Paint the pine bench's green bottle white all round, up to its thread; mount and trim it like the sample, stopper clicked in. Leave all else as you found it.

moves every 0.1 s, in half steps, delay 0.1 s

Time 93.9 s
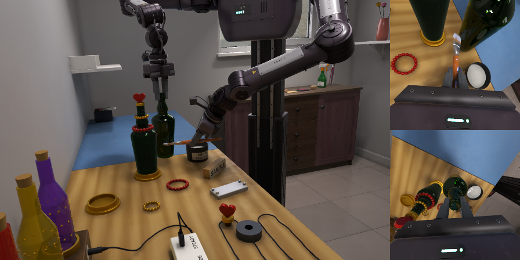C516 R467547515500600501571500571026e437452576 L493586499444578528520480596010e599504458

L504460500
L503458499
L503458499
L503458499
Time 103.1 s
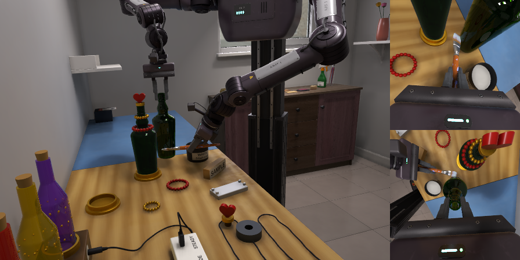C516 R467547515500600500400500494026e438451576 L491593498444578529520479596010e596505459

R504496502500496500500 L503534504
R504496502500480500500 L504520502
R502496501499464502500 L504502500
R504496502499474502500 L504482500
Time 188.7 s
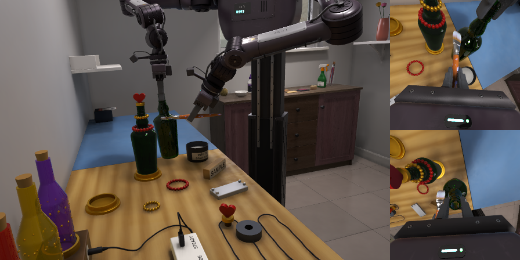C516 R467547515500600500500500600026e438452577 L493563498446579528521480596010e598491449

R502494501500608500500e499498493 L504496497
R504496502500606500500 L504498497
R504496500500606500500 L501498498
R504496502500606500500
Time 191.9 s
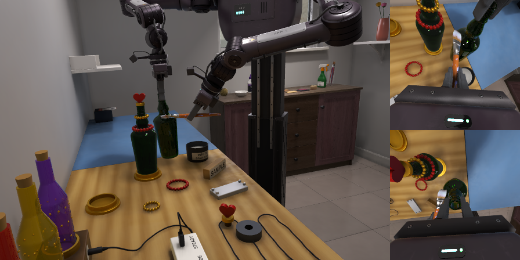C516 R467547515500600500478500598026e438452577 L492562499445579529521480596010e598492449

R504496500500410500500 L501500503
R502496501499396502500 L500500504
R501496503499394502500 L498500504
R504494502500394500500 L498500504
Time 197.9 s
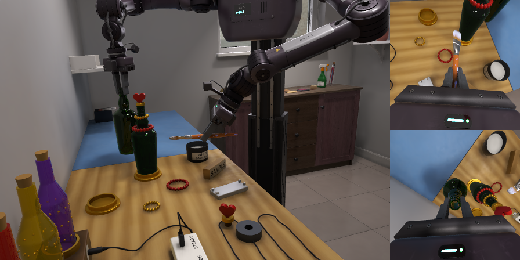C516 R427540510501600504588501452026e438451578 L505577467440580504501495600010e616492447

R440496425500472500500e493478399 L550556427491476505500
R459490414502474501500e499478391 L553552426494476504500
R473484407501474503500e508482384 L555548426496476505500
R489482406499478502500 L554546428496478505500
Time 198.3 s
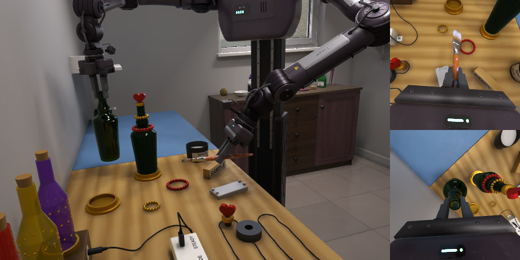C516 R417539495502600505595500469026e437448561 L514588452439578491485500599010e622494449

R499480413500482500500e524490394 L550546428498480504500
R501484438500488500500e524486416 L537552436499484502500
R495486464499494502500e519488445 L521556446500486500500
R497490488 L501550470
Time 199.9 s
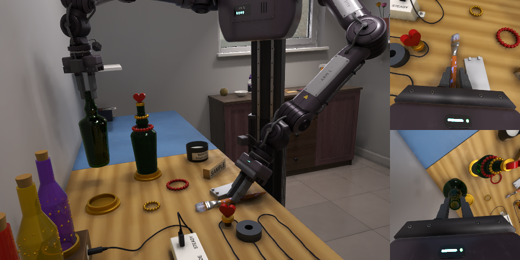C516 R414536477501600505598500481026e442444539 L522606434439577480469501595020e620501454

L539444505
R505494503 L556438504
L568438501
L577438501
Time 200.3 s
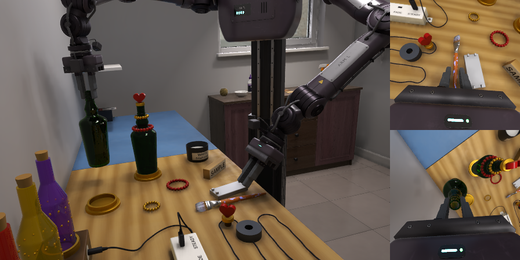C516 R414536477501600505598500481026e442444539 L531595435439577480469501595020e631495452

L579440502
L580440500
L579440498
L576442498
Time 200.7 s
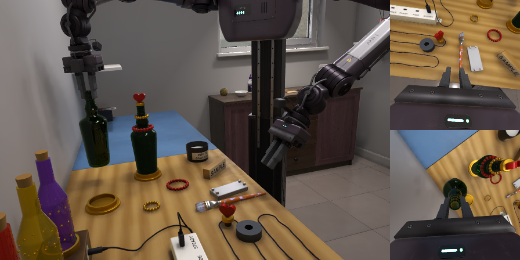C516 R414536477501600505598500481026e442444539 L550580434439577480469501595020e653480455

L569448500
L552462503
L533476500
L515488501
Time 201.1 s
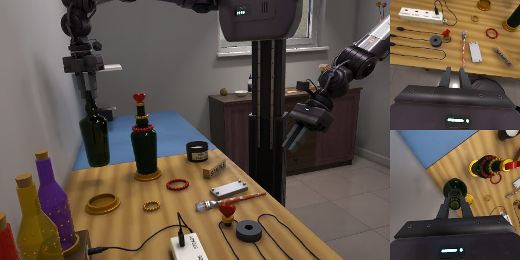C516 R415536477501600505598500481026e442444539 L561572434439577480469501595020e662472459

hold
hold
hold
hold
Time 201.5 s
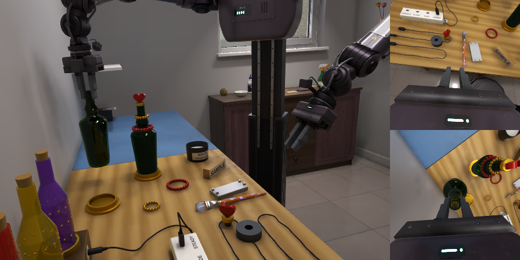C516 R414536476501600505598500481026e442444539 L562571434439577480470500595020e663470460

hold
R502494505 L501500503
L500500504
hold
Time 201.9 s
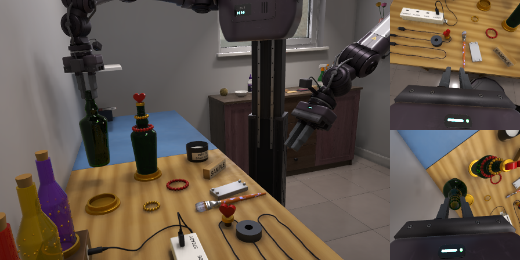C516 R414536477501600505598500481026e442444539 L562571434439577480470500595020e663471460

hold
R503496504
hold
B503503500
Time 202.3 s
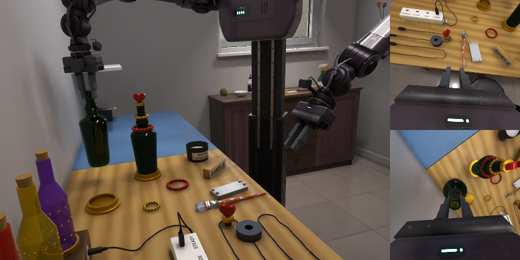C516 R414536477501600505598500481026e441444539 L562571434439577480470500595020e663471460

B510510500
B521521500
R506496492 B531531500
R509496486502498501500 B537538501
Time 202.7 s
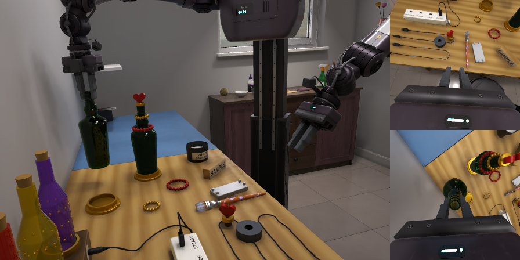C516 R416536471501600505598500481026e443444533 L564571428439577480470501595020e665471454

B540540501
B538539500
B533533500
B524525500
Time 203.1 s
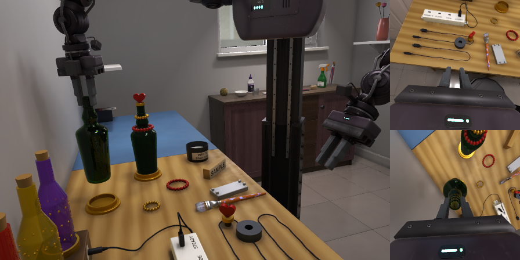C516 R425537444501600506598500482026e451444509 L572572401439577481469500595020e672471431

B514514500
L497494512
hold
hold
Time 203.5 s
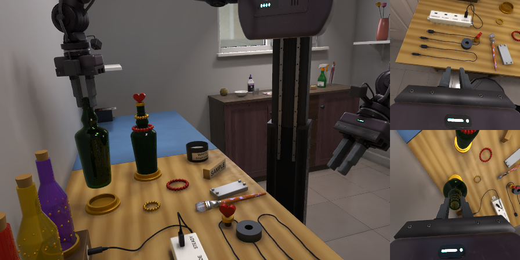C516 R427536438501600505598500482026e453444501 L574571396439577480469500595020e675470422

hold
hold
hold
hold
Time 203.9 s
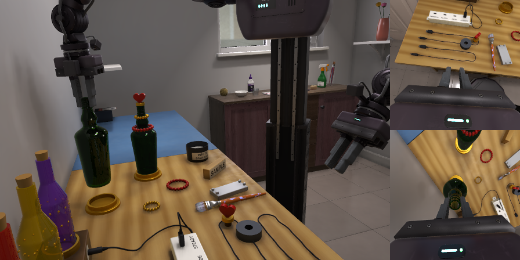C516 R426536438501600506598500482026e454444500 L574572396439577480469500595020e675471422

hold
hold
hold
R502504501
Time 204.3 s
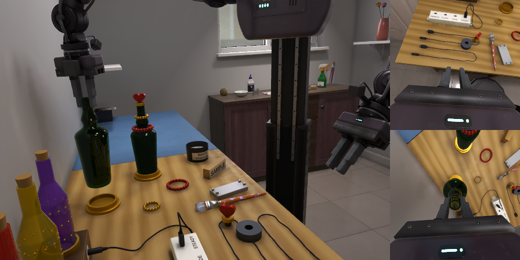C516 R426536439501600505598500482026e453444501 L574571396439577480469500595020e675471422

R504516497
R505532498
R504542500
R503538504
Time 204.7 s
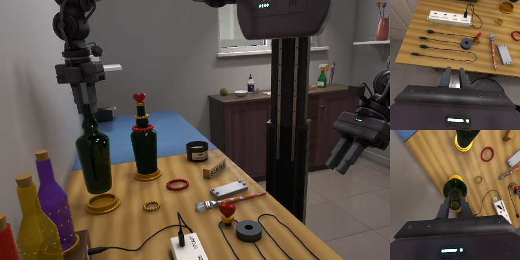C516 R427542438501600505598500482026e454446499 L574572396439577480469500595020e675471422

R502524505 L501498503
R503510504
hold
hold
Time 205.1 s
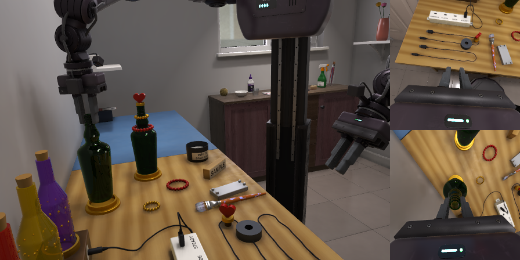C516 R427548438501600505598500482026e454449498 L574571396439577480469500595020e675471422

hold
R502498501
R502504501
R504508502497500501500
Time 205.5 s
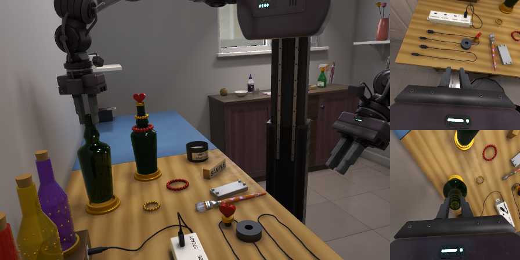C516 R427548438501600505598500482026e454450498 L574571396439577480469500595020e675471422

R503510504
R503510504500500500500
R503516504
R500520504
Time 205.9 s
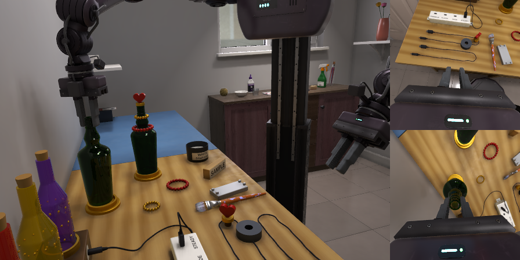C516 R427549437500600504598500482026e454451498 L574571396439577480469501595020e675471422

R500524504
hold
hold
R502516505
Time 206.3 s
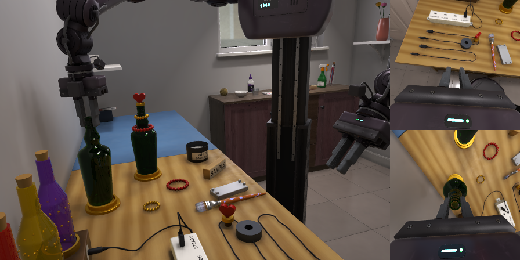C516 R427549437500600504598500482026e454451497 L574571396439577480469500595020e675471422

R501506507
R502498510
R504490511
R504494511
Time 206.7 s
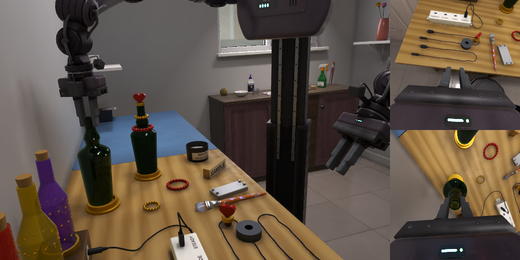C516 R427549438501600504598500482026e454451498 L574572395439577480469500595020e675471422

R504500506
R505508504
R504510502
R502510501
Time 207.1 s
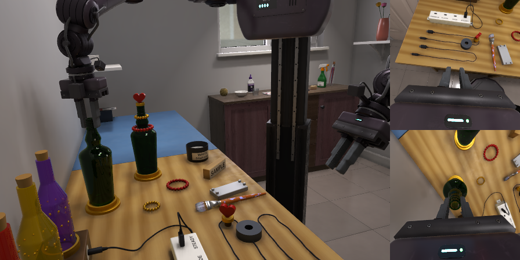C516 R427551439501600505598500482026e454451499 L574571396439577480469501595020e675471422

R502508501
hold
R503502504
hold
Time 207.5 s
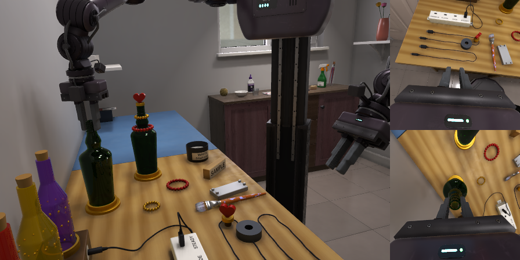C516 R427552438501600505598500482026e454452497 L574571396439577480469500595020e675471422

hold
R503504504498500499526
hold
hold
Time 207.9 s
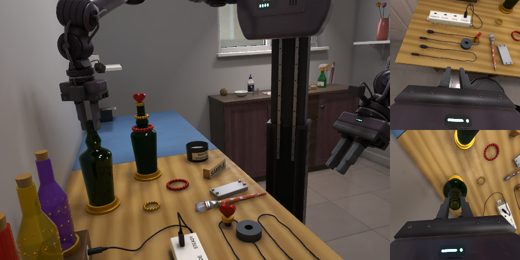C516 R427552438501600505598500482026e454452498 L574571396439577480469500595020e675471422

R501504503500500500500
hold
hold
R503494504
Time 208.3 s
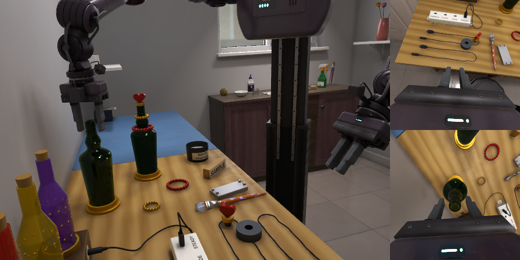C516 R427553438501600505598500482052e454453498 L574571396439577480469500595020e675471422

R503482504
R503466504500498500500
R505444503497490501500e497468512
R514432504494480499475e494460522
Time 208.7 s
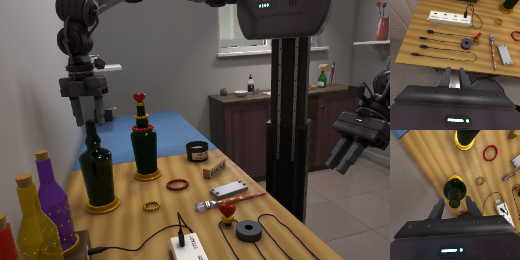C516 R427548438501600505599500483052e453451499 L574571396439577480469500595020e675471422

R541446513489460499500e488468543
R565476522487444500500
R571504527486438502500
R564520524485436504500
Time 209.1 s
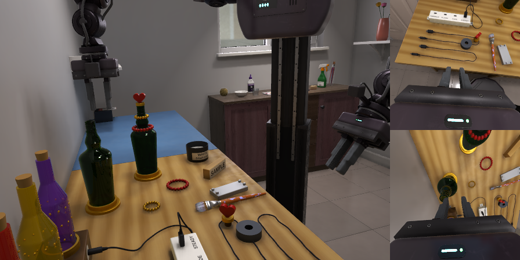C516 R437539441500600496599500517027e451444511 L574571396439577480469500595020e675471422

R558530523487436505500
R556534522486436507500
R554534521485436508500
R549532523486436511500
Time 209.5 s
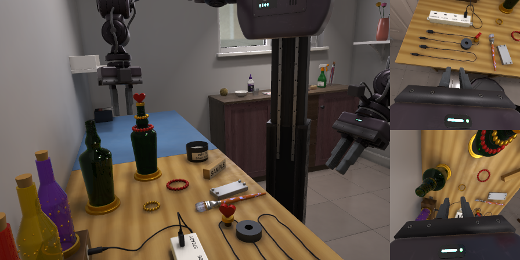C516 R450546446500599485579509561027e449446523 L574571396439577480469500595020e675471422

R546532524488436512500
R546532524487438514500e500528538
R542534522486438515500e500530538
R542534524487438518500
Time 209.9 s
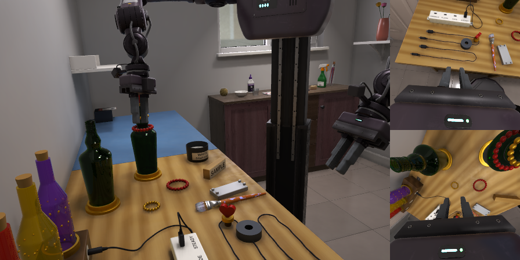C516 R461554451500597474535524591027e449452534 L574572396439577480469500595020e675471422

R542534524488438521500
R542536524489438523500
R540538523489440523500e505522522
R539538525490440526500e507528523
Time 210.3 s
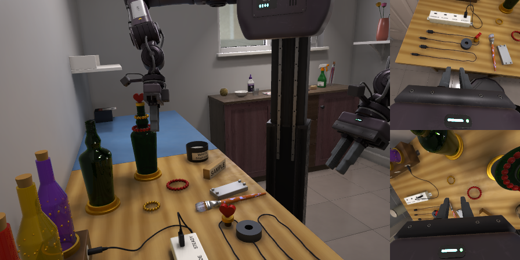C516 R469561455498594467491533594027e450455538 L574571396439577480469500595020e675471422

R539540525491440529500
R541542526491442529500
R541544526493442530500e505528503
R541548526493442532500e504534500
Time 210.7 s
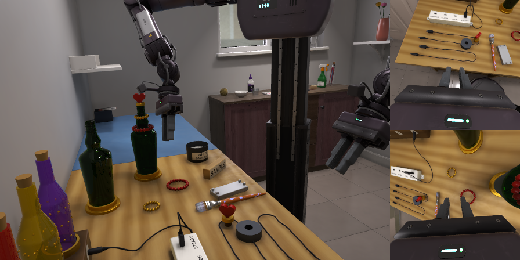C516 R477571460495591459445532578027e451460542 L574571396439577480469500595020e675471422

R540554528493442534500e503536488
R539560525494444535500e503544479
R536568522496446536500e507558470
R533572515497452534500e511564459
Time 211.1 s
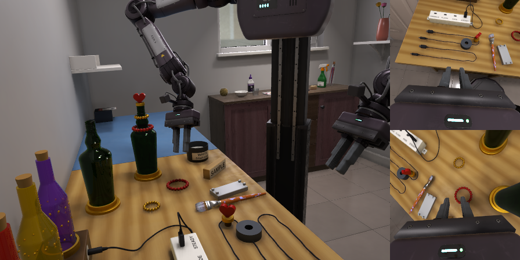C516 R486584466491588453412515545027e451468540 L574571396439577480469500595020e675471422

R520560505497466525500e512554466
R509540495498478514500e511538481
R502518496498490508500e507520494
hold
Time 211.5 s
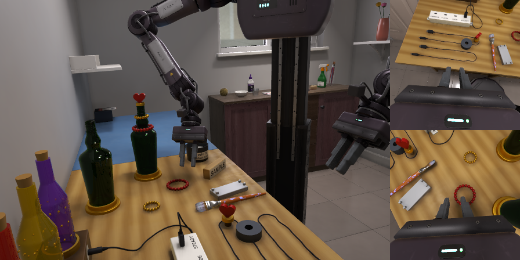C516 R489595466488585449403500524027e454479534 L574571396439577480469500595020e675471422

hold
hold
hold
R500500500
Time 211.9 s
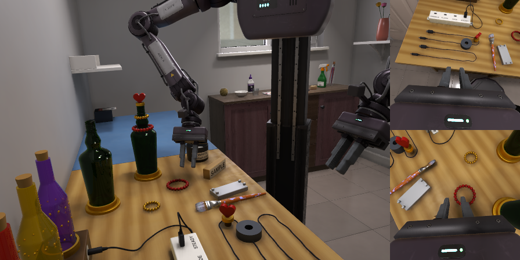C516 R489595466487585449403500524027e454480534 L574571396439577480469500595020e675471422

R498502499
hold
hold
hold
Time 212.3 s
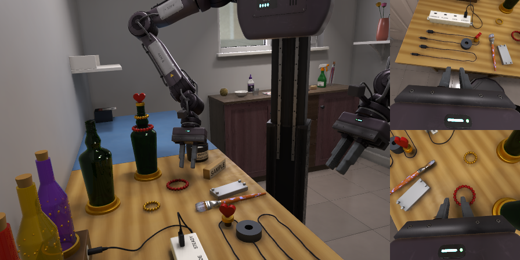C516 R489596466487585449403500524027e454480534 L574571396439577480469500595020e675471422

R499510497
R498524490
R499536484
R497542483
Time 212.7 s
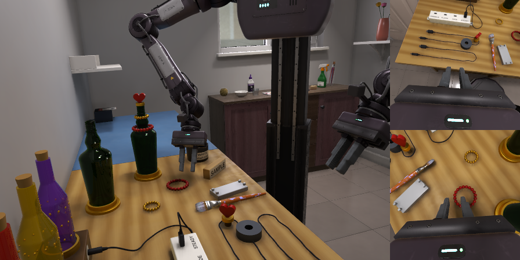C516 R489599464487585449403500524027e455482532 L574571396439577480469500595020e675471422

R498536486
R498528490
R499522493
R498518495
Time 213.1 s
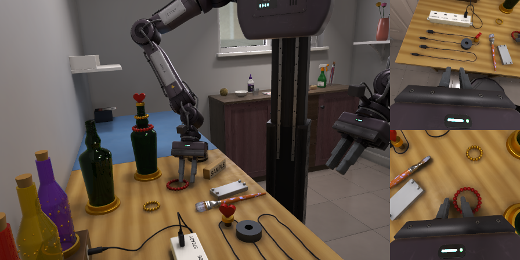C516 R488607461487585449403500524027e457488527 L574571396439577480469500595020e675471422

R499510497
hold
R502500501498500499497
hold
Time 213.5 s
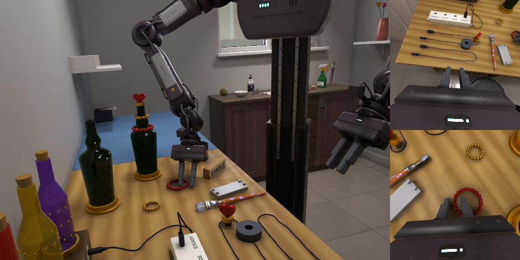C516 R488609460487585449403500524027e458489526 L574571396439577480469500595020e675471422

hold
R501500503500498500497
hold
R501500503500500500497
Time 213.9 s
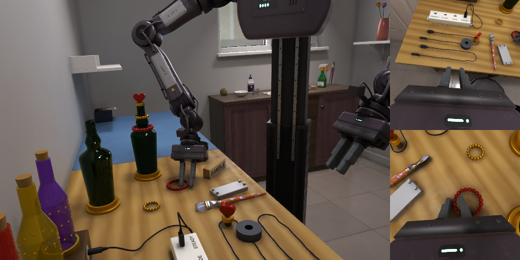C516 R488609460488585448403500523021e458489526 L574571396439577480469500595020e675471422

hold
R502500501501500498497
hold
R502500501500500500497
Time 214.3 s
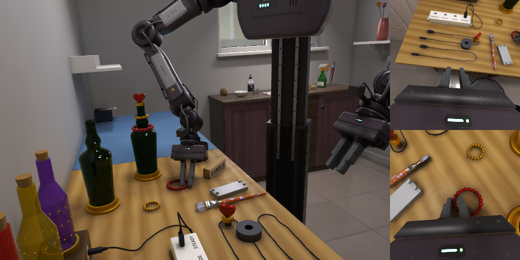C516 R488609460488585449403500523015e458489526 L574571396439577480469500595020e675471422

hold
R499500502500500500497
hold
hold
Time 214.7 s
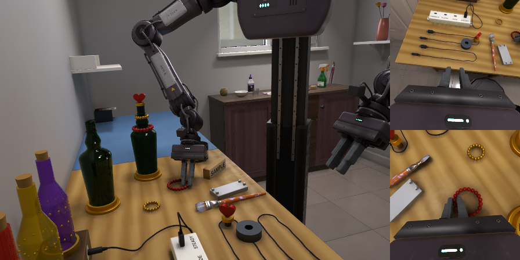C516 R488609460488585448403501523011e458489526 L574571396439577480469500595020e675471422

hold
hold
R499488502500500500496
R499470502500500500509
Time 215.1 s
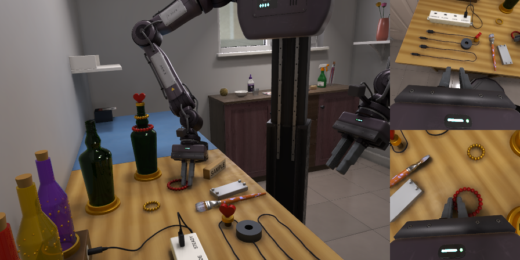C516 R488609460488585449403501523011e458489526 L574571396439577480469500595020e675471422

R498444499
R497424496500498500500
R492410489502496501500
R485404480502496501500
